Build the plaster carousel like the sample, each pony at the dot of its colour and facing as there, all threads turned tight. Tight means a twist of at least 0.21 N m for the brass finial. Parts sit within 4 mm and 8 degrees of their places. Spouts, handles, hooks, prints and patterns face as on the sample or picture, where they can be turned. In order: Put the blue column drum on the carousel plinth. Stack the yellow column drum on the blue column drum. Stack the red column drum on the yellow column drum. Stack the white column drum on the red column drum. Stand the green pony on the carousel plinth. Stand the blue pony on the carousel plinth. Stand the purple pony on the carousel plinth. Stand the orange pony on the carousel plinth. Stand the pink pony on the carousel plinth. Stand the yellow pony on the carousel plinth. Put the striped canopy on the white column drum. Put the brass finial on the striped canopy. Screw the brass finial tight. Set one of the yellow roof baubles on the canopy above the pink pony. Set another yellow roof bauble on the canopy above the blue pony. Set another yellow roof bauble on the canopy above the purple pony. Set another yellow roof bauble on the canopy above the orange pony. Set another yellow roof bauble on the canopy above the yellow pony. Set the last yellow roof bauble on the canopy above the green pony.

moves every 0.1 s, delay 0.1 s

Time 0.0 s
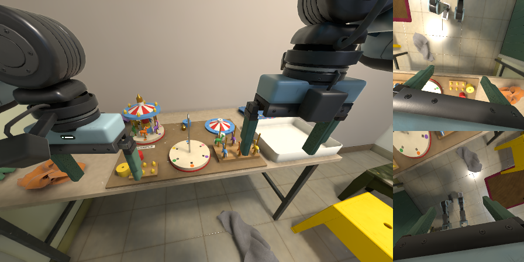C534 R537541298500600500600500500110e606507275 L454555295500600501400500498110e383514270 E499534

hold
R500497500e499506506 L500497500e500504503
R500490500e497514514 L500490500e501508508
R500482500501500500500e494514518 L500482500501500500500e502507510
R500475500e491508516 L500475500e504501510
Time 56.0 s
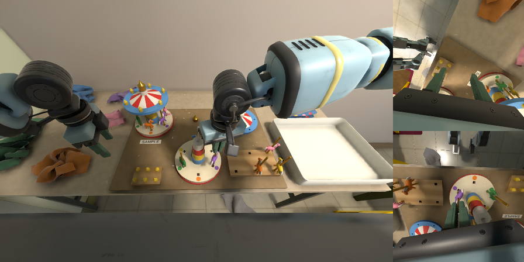C552 R517594308500600500404500473005e589517297 L427589308500600500470500596058e364540265 E500551

R500509499
R500510500
R500509500
R499508500e496501502
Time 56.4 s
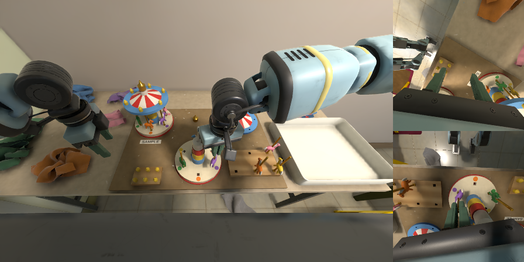C552 R516598308501600500404501473005e588519298 L427589308500600500470500596058e364540265 E500551

R499507500
R500504500
hold
R500500500
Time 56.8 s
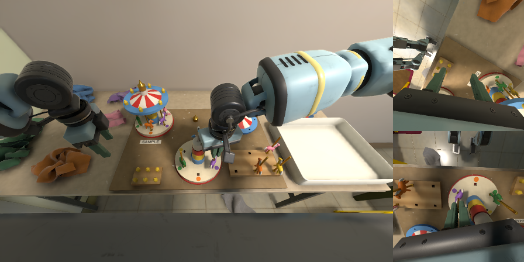C552 R516601308501600500404501473005e587519299 L427589308500600500470500596058e364540265 E500551

hold
R500500500500500500513
hold
hold
hold
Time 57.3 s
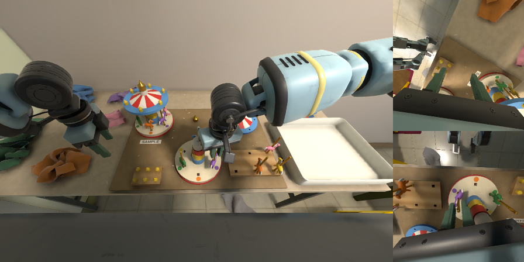C552 R516601308501600500404501473018e587519299 L427589308500600500470500596058e364540265 E500551

hold
hold
hold
hold
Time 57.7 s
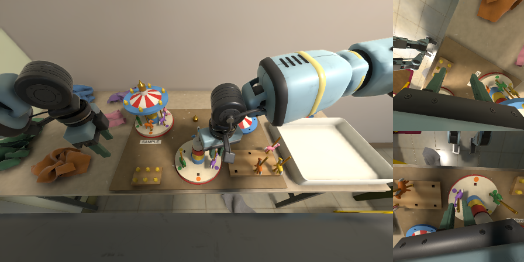C552 R516601308501600500404501473018e587519299 L427589308500600500470500596058e364540265 E500551

hold
R500496500
R500491500
R500485500
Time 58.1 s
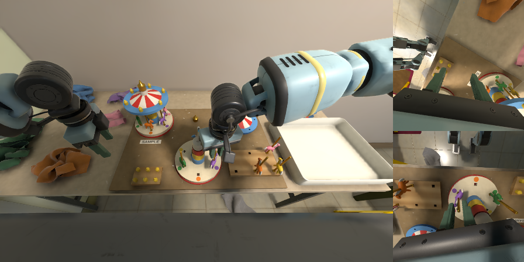C552 R516600308501600500404501473018e587519299 L427589308500600500470500596058e364540265 E500551

R502481500
R509482499500497499500
R519486498500492500503
R536492496500487500500
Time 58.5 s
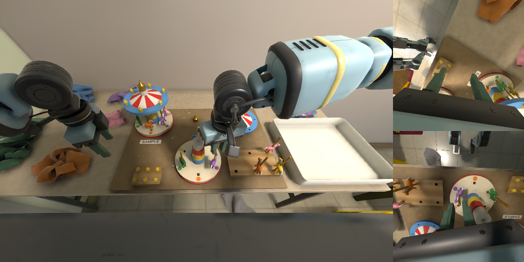C552 R518593307501600500404501472018e590516297 L427589308500600500470500596058e364540265 E500551

R549497495500483500500e547501476
R557500494500480500500
R559500493500479500500
R554500494500481500500
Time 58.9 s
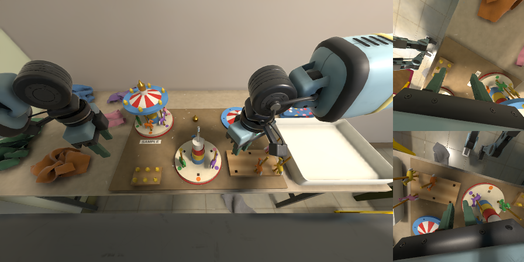C552 R537590305500600500414500450021e608516287 L427589308500600500470500596058e364540265 E500551

R546502495500484500503e536509466
R531505497500489499500e523507477
R517506498500493499500
R507505499
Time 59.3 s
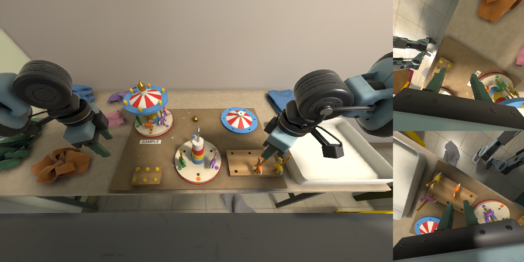C552 R556592303500600500428500431024e625521273 L427589308500600500470500596058e364540265 E500551

hold
hold
hold
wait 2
R500504500
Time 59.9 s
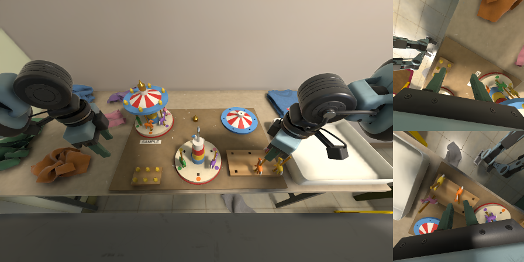C552 R558593302500600500430500429024e626523272 L427589308500600500470500596058e364540265 E500551

R499508500
R499515500
R499519500
R500517500
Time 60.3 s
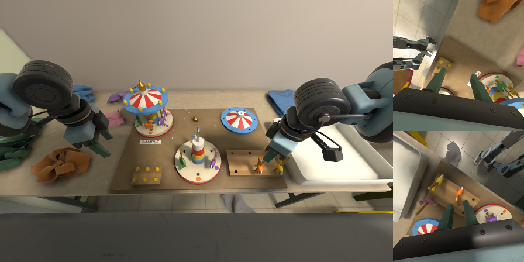C552 R558595302500600500430500429024e626524273 L427589308500600500470500596058e364540265 E500551

R500511501500500500476
R500505500
hold
R500500500
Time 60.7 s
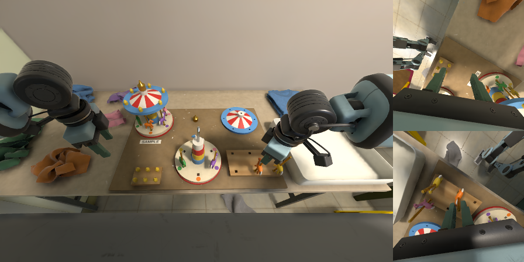C552 R558601302501600500430500429013e626526274 L427589308500600500470500596058e364540265 E500551

R500499500
R500495500
R500489500
R500484500
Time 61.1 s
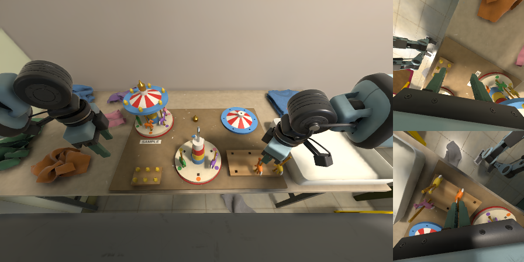C552 R558601302500600500430500429005e626526274 L427589308500600500470500596058e364540265 E500551

R499482500500501500500e501489496
R492482498500506500500
R483484495500513500500
R469489491500524500500
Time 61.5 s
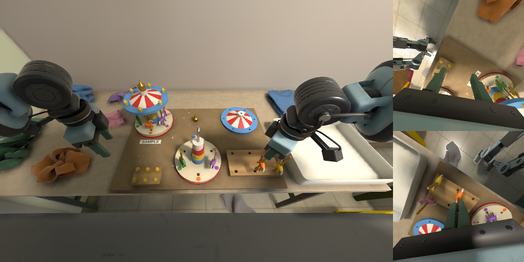C552 R556593302500600500427500432005e625522273 L427589308500600500470500596058e364540265 E500551

R458494488500533500500e468484527
R451497487499537500500e459482531
R448497488499540501500e453483530
R448497490500541501500e450484527
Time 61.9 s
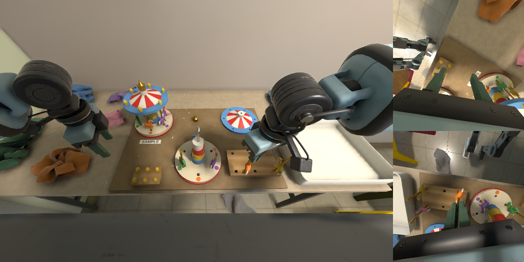C552 R540590297501600500405501469005e612515283 L427589308500600500470500596058e364540265 E500551

R449498492500541500500e448486524
R450500497499541500500e447489520
R451501501499541500500e450489515
R457503507500537500500
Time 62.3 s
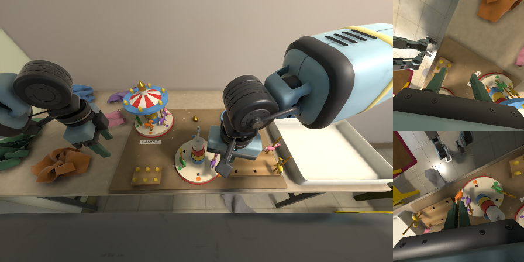C552 R518589295501600500404501529005e590509294 L427589308500600500470500596058e364540265 E500551

R465504511500530500500
R478508509500519501500
R489509505500510501500
R497506502
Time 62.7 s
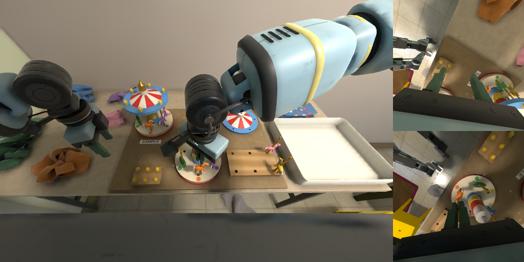C552 R503591298500600500426500567005e574508298 L427589308500600500470500596058e364540265 E500551

R499502501500501500500
hold
hold
R501503500501500500500
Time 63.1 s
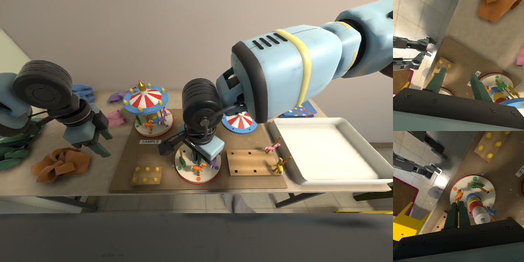C552 R502593299500600500429500570005e572509299 L427589308500600500470500596058e364540265 E500551

R500506501
R500508501
R500509500
R500509500
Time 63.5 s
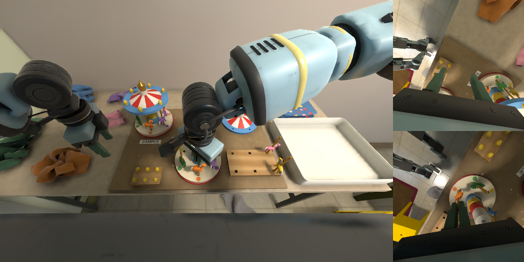C552 R502595299500600501429500570005e572510299 L427589308500600500470500596058e364540265 E500551

R500509500
R500508500
R500507500
R500504500
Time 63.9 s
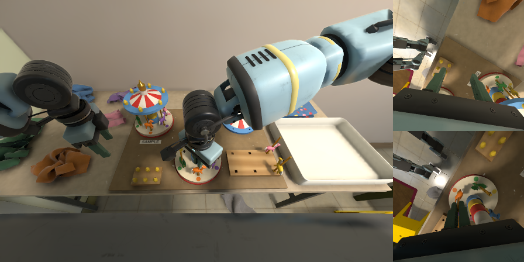C552 R502599299500600501429500570005e571512300 L427589308500600500470500596058e364540265 E500551

hold
R500501500
hold
R500501500500501499513
hold
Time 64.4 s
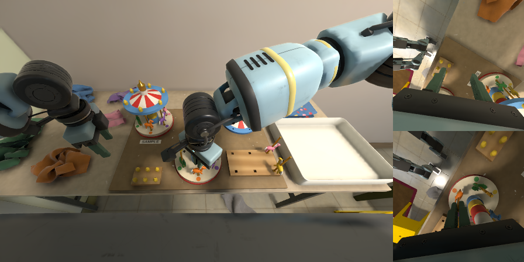C552 R502600299500600501429500570005e571513300 L427589308500600500470500596058e364540265 E500551

R500500500500500500500
R500500500
hold
hold
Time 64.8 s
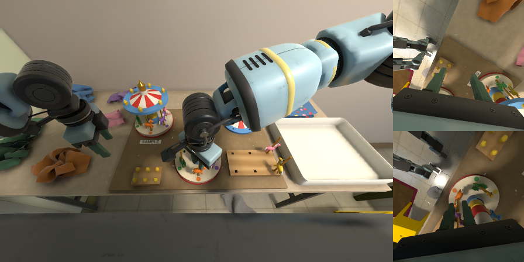C552 R502600299501600501429500570018e570513300 L427589308500600500470500596058e364540265 E500551

hold
hold
R500496500
R500491500
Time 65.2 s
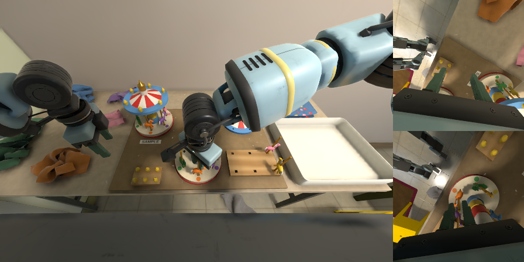C552 R502600299501600501429500570018e570513300 L427589308500600500470500596058e364540265 E500551

R500484500
R502481501
R509482503
R518486506
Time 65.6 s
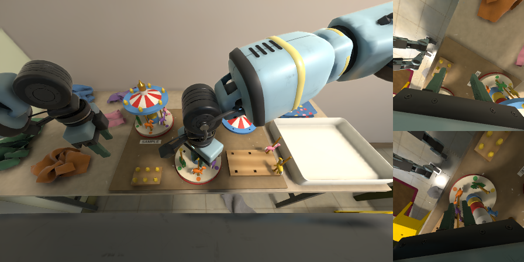C552 R502594299501600501429500570018e572510299 L427589308500600500470500596058e364540265 E500551

R532492511
R545497515500500500503e543500488
R552499517e549502484
R555500517e550503480
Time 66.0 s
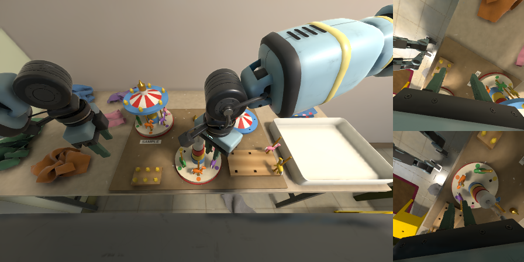C552 R515590303500600500429500570021e586508295 L427589308500600500470500596058e364540265 E500551

R556501518
R556500518
R556500518
R556500518500500499503
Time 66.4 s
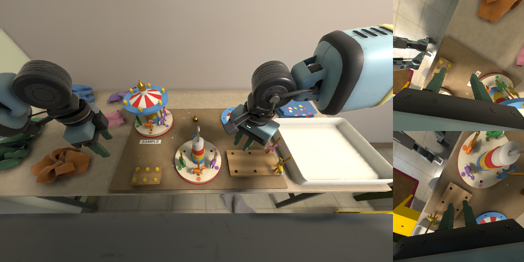C552 R539590311500600500429500570021e607512286 L427589308500600500470500596058e364540265 E500551

R555500518e534510473
R554500518e530509473
R549501516e524510477
R541502514e518509482
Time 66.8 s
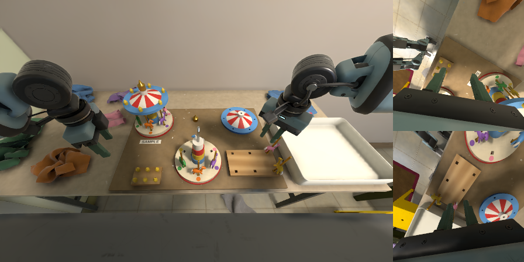C552 R563590318500600500429500570024e622517274 L427589308500600500470500596058e364540265 E500551

R528504509e511507489
R515506505e505504495
R506505502
hold
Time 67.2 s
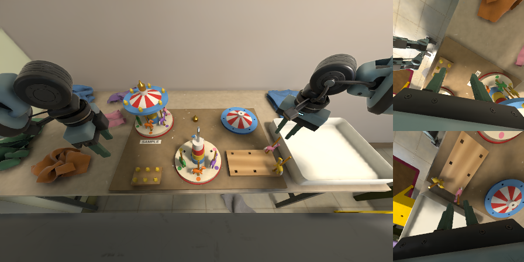C552 R576592322500600499429500570024e628520269 L427589308500600500470500596058e364540265 E500551

hold
hold
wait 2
R500504500
R500508500
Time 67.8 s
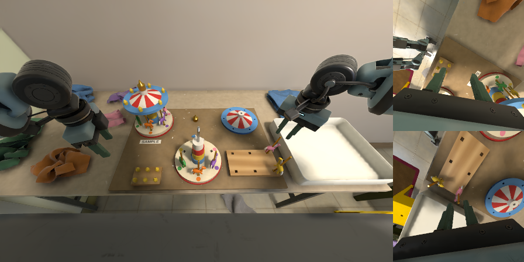C552 R576592322500600500429500570024e628520269 L427589308500600500470500596058e364540265 E500551

R500515500
R499519500
R499517500e502514503
R500511501500500501476
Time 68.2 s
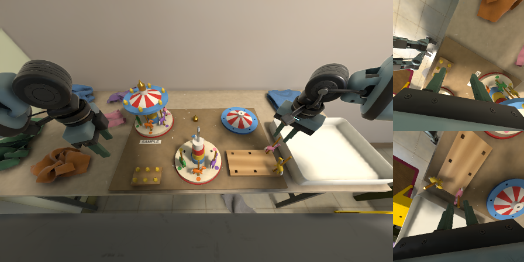C552 R576598322500600500429501570024e627522270 L427589308500600500470500596058e364540265 E500551

R501506500
hold
hold
hold
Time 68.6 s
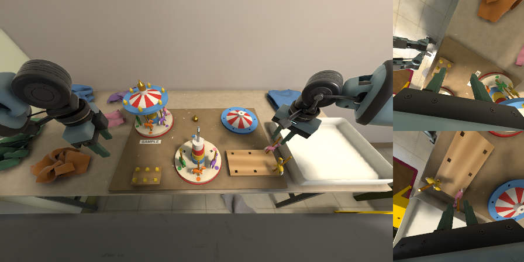C552 R576601322500600500429500570024e628525270 L427589308500600500470500596058e364540265 E500551

hold
hold
hold
R500499500
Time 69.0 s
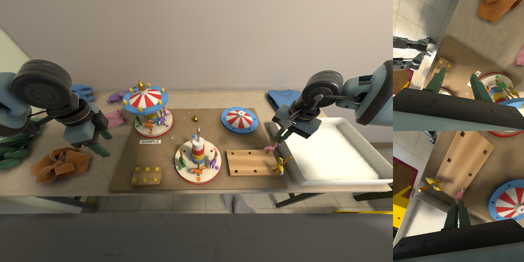C552 R576601322500600500429500570005e628525270 L427589308500600500470500596058e364540265 E500551

R500494500
R500489500
R500484501
R499482501501499499500
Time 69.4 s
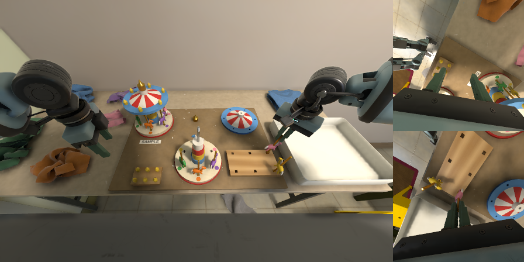C552 R576598322500600500429500570005e628525270 L427589308500600500470500596058e364540265 E500551

R494483500500495499500
R488486500500488500500
R479490501500479500500
R470495501500471501500
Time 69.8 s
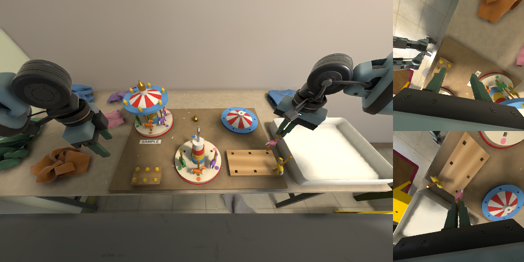C552 R574592322500600500423500564005e627522270 L427589308500600500470500596058e364540265 E500551

R464499501500465501500e479494522
R461500502500462500500
R460500501500461500500
R460500501500461501500
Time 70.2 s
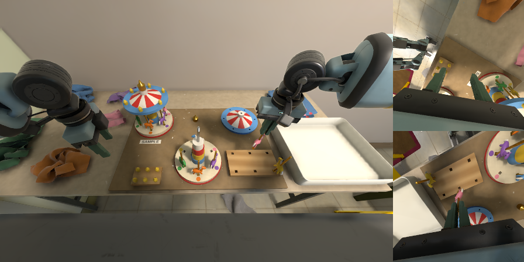C552 R557591323501600500401501512005e619520279 L427589308500600500470500596058e364540265 E500551

R461500501500461501500
R461500501500461501500e471498521
R460500501500461501500
R460499502501461501500
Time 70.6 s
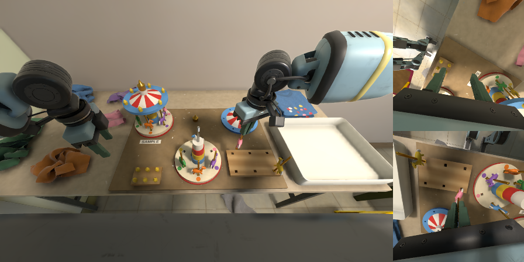C552 R540591324500600499411500455005e608520288 L427589308500600500470500596058e364540265 E500551

R461499502501461500500
R462500501500462500500
R466501501500466501500
R472502501500472501500e477503510
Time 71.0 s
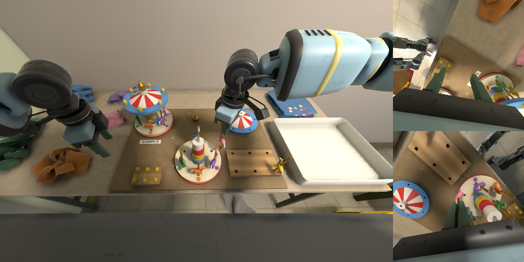C552 R523590325500600500450500414005e594521296 L427589308500600500470500596058e364540265 E500551

R482505501500481501500e485502506
R490507500500490500500
R496505500500496500500
hold
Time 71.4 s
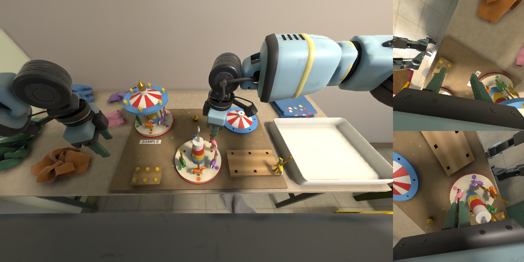C552 R516593325500600500472500404005e587523300 L427589308500600500470500596058e364540265 E500551

hold
hold
R501502498501501499500
R501505498502501498500
R500508498
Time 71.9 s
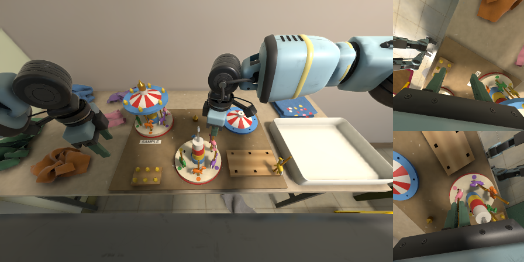C552 R516593325501600500472500404005e586523300 L427589308500600500470500596058e364540265 E500551

R500509499
R500509500
R500509500
R500509500
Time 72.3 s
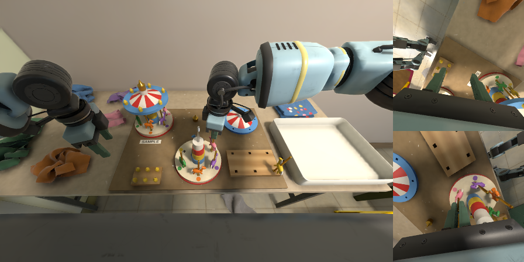C552 R516597325502600501472502404005e586524300 L427589308500600500470500596058e364540265 E500551

R500508500
hold
R500501500
hold
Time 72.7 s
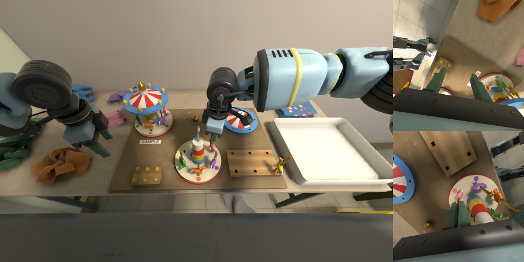C552 R516600325502600501472502404005e586526301 L427589308500600500470500596058e364540265 E500551

hold
R500500500500500500513
hold
hold
hold
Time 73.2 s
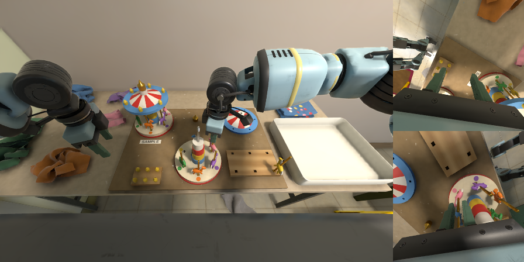C552 R516600325502600501472502404018e586526301 L427589308500600500470500596058e364540265 E500551

hold
hold
hold
hold
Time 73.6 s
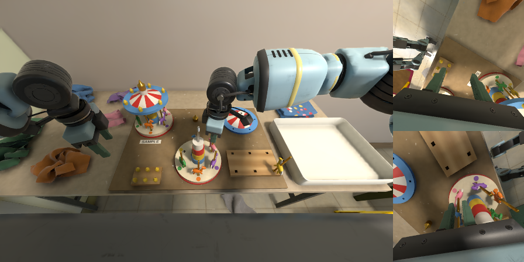C552 R516600325502600501472502404018e586526301 L427589308500600500470500596058e364540265 E500551

hold
hold
hold
hold
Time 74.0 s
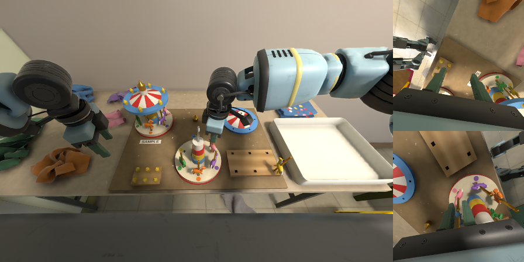C552 R516600325502600501472502404018e586526301 L427589308500600500470500596058e364540265 E500551

hold
hold
R500496500
R500491500
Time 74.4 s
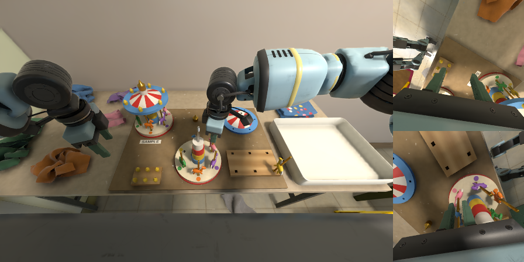C552 R516600325502600501472502404018e586526301 L427589308500600500470500596058e364540265 E500551

R500485500
R501481499
R508482497
R517486494
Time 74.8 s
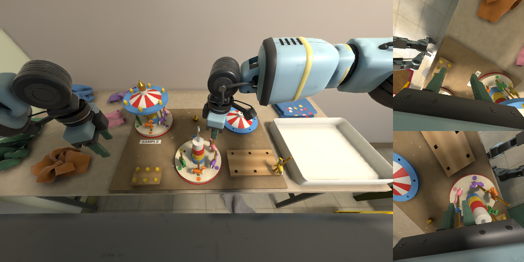C552 R517593324502600501472502404018e586523300 L427589308500600500470500596058e364540265 E500551

R531492490
R544497485500499500503e542496480
R551499483e549498474
R553499481e549502470
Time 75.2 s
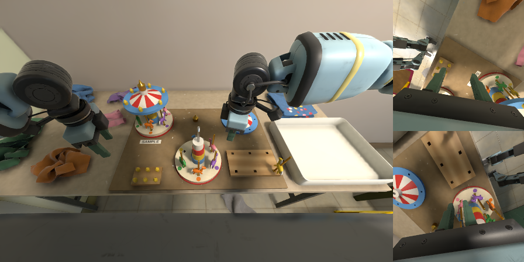C552 R532590319501600502472502404021e599521294 L427589308500600500470500596058e364540265 E500551

R554501481499499500500e549506466
R555500481e547507460 Le500498500
R555500481499499500500e544508456
R553500481499499500503e539512455
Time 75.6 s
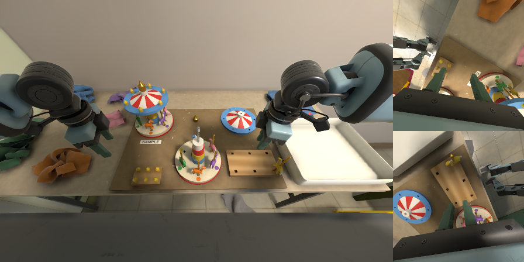C552 R552591312501600501473501404021e620524279 L427590308500600500470500596058e364540265 E500551

R548500483e533512456
R540502486
R527505490
R515506495
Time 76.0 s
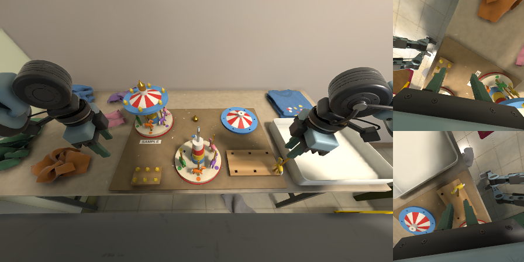C552 R574591303500600500474500403024e635528260 L427589308500600500470500596058e364540265 E500551

R506504498
hold
hold
R500504500
R500509500
